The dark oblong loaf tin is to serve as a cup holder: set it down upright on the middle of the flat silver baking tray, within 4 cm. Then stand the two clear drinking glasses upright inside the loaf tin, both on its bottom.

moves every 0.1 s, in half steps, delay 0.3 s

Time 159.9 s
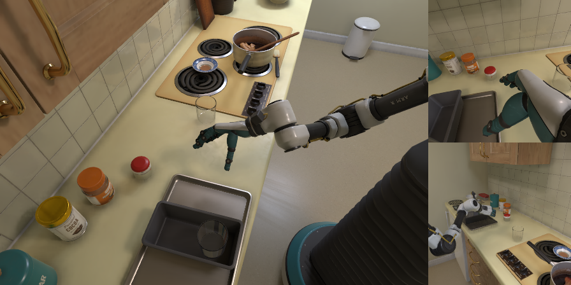C552 R500654367449571452428495569096t515488623i521604625m504606625r487607622l473602604e614652401

R502492609502538499500
R502492609502538499500
R502494607501538497500
R500496608503538497500
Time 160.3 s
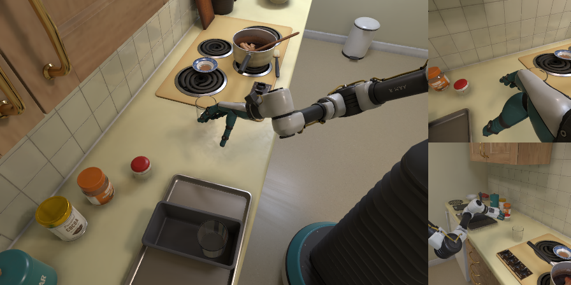C552 R500653391439572467447494585096t515488623i521604625m504606625r487607622l473602603e615642416

R499498606504538499500
R500500603502538499500
R502506583501532497500
R501510561502526499500
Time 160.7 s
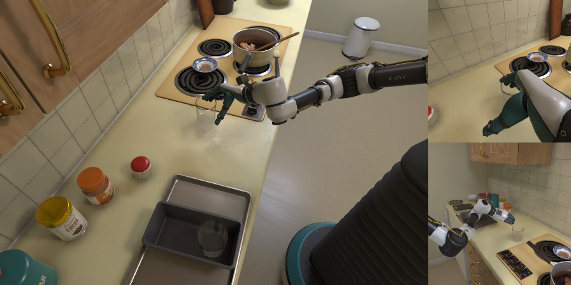C552 R500653414434573485472494596096t515488623i521604625m504606625r487607622l473602603e614633425

R502508531502516499500
R501502510
hold
hold
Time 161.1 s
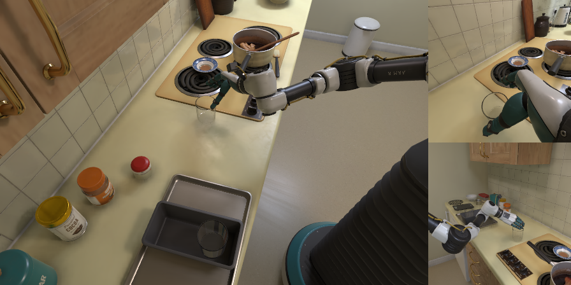C552 R500655431432574500493493600096t515488623i521604625m504606625r487607622l473603603e612632425

hold
R501496497
hold
hold
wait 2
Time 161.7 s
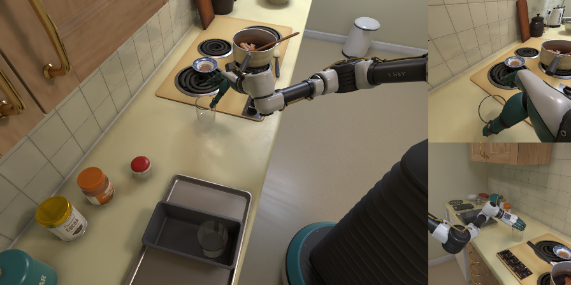C552 R500655431433574501494493600096t515488623i521604625m504606625r487607622l472603603e612632425

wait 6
R489520499500502500500
R477542499
R475552496
R484544495502500499500
R492534496
R499524498500500500500
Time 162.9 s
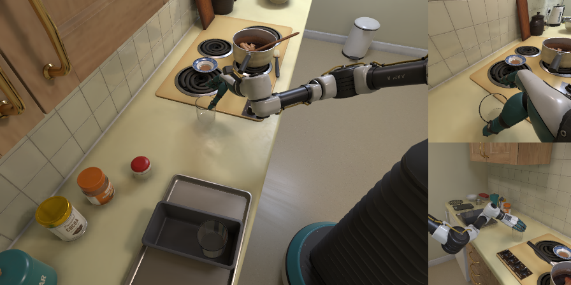C552 R497661432433574501495493600096t515488623i521604625m504606625r487607622l472603603e610638417

R502512499
hold
hold
hold
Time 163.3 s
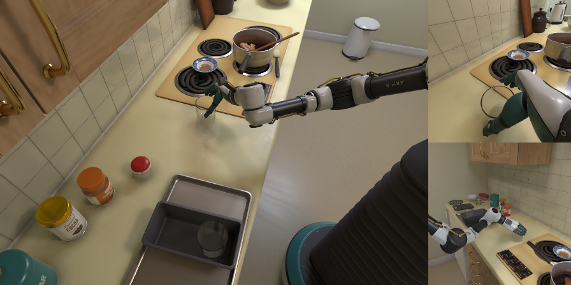C552 R495669431433575502495493600096t515488623i521604625m504606625r487607622l472603603e609641413

hold
hold
R502494499
hold
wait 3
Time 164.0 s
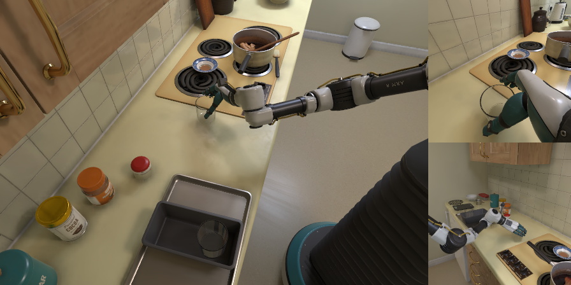C552 R495669432433574502495493600096t515488623i521604625m504606625r487607622l472603603e609641413

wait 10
Rt500509501i500495501m500495500r500495500l500496502
Ri500495501
Rt500508501i500497500m500495500l500495502
Rt499506500i500502499m500495500r500496500l499495502
Rt500506500m500495500r500496500l499495502
Rt500505500i500504498m500495500r500496500l499494502
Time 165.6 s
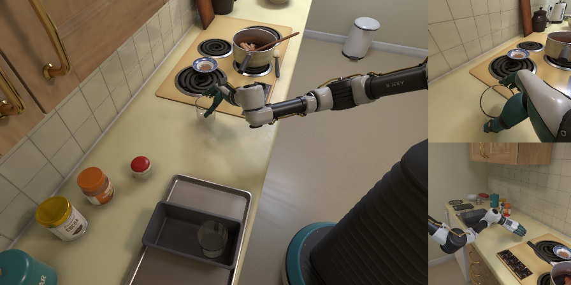C552 R495669432433574502495493600087t516496624i521596627m504602625r487602622l473597606e609641413

Rt500506500i500508498m500495500r500496500l499496500
Rt500501500m500495500r500496500l500498500
Rm500495500r500496500l499501499
Rt500505500i500501500m500499500l499511496
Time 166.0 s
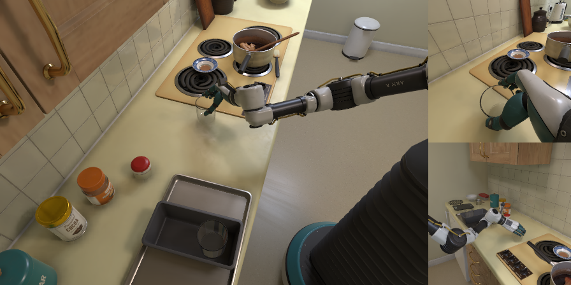C552 R495669432433574502495493600079t515502624i521596627m504595625r487598622l473586610e609641413

Rt500514500i500495501m500497500
R501496497t501522499i500490503m500495500
R501490497t501521499i500491502m500492500
R500464494500494500500t501520498i500491502m500487499r500498500l499503499
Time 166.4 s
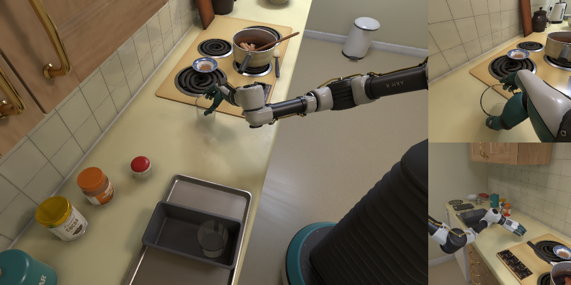C552 R495669432433574502495493600078t515504624i521602625m504593625r487594622l473587610e609641413

R496438482500486500500
R493430452501476502500
R491442421500470500500
R486458399500466500500
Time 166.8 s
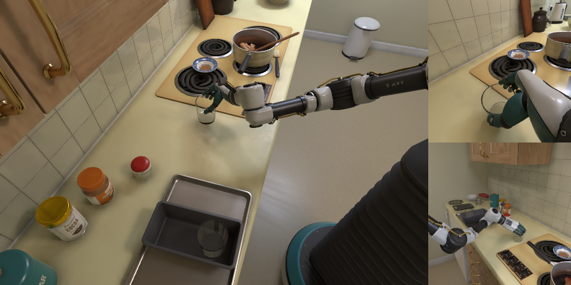C552 R495665431433575500492493599072t515509625i521598627m504595625r487592622l473591608e609639416

R483468392500466500500
R482478394500466500500
R482480394500466500500
R484482394500466500500
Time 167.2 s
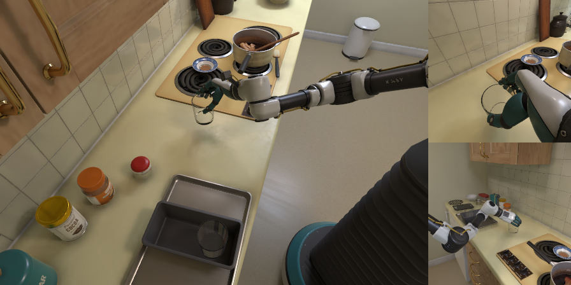C552 R492655414435575486471493596072t515509624i521598627m504594625r488592622l473592608e608640413

R484480394499466503500
R484480394499466503500
R484482394500466500500
R484482394500466500500
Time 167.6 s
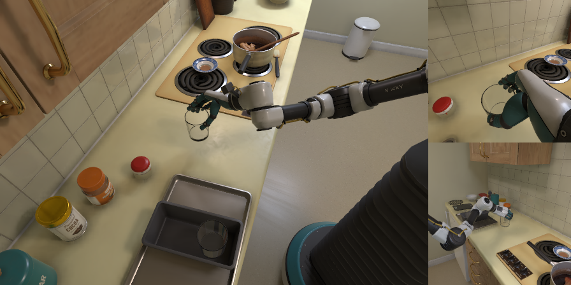C552 R488652392440575471449493586072t515509624i521598627m504594625r488592622l473592608e604646401

R484482396500466500500
R484480394500466500500
R484480394500468500500
R484480394498468501500
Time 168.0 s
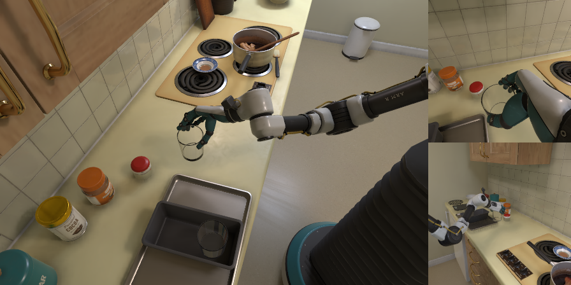C552 R485649370449575457430493571072t515509624i521598627m504594625r488592622l473592608e599648387

R484482394498466501500
R484482396501466502500
R484482394501466502500
R484486396500466500500
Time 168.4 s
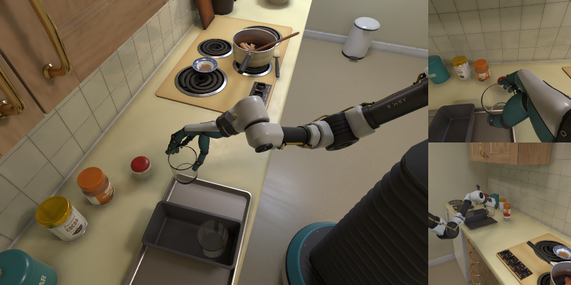C552 R481646347461574446415493553072t515509624i521598627m504594625r488592622l473592608e593646372

R484492400498468501500
R488500420498472501500
R494504443500478500500
R499502473
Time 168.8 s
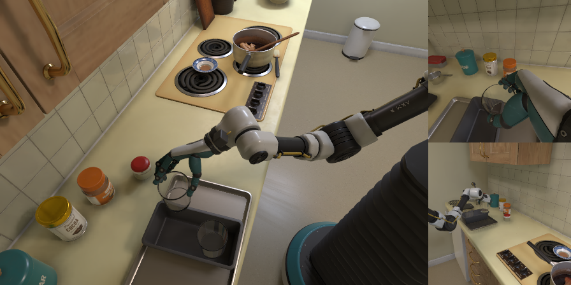C552 R477644325475575438405493530072t515509624i521598627m504594625r488592622l473592608e587639359

Ri499492501
R504496501
hold
hold
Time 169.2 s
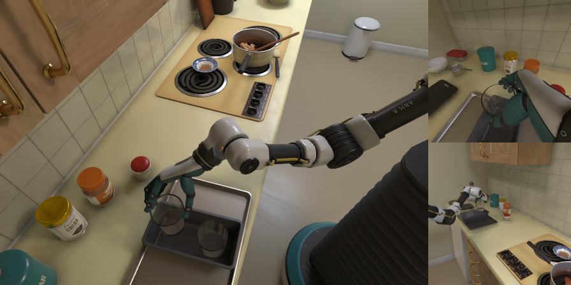C552 R476646315483575436402493518072t515509624i521598627m504594625r488592622l473592608e585636355

hold
R506518498
R509542497
R510562499
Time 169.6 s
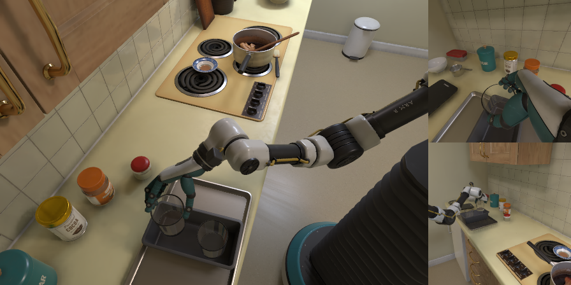C552 R476646315483574435402493518072t515509624i520597626m504594625r488592622l473592608e585636355

R506562500
R504556499
R504548499
R504534499
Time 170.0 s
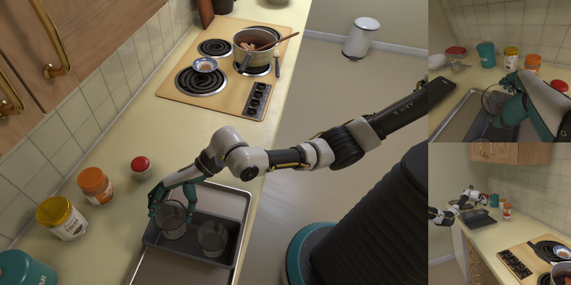C552 R477656315483574436402493518072t515509624i520597626m504594625r488592622l473592608e588639356

R504524501
R504508499
hold
hold
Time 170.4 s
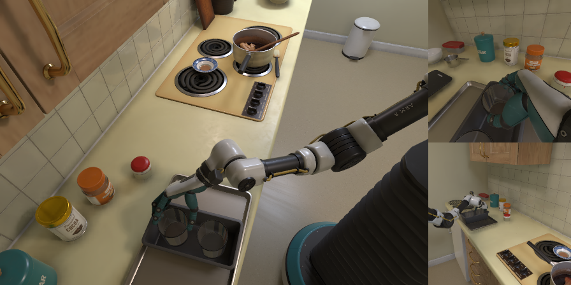C552 R477666314483574435402493518072t515509624i520597626m504594625r488592622l473592608e589641355

R504500499t500510500i500497501m501494500l500501500
Rt500499500i499500500m499500500l500501500
Rt500498500i500502500m500502500r500502500l500502499
Rt500496500i500503499m500504500r500505500l500503499
Rt500487500i500504499m500507500r500507500l499508497
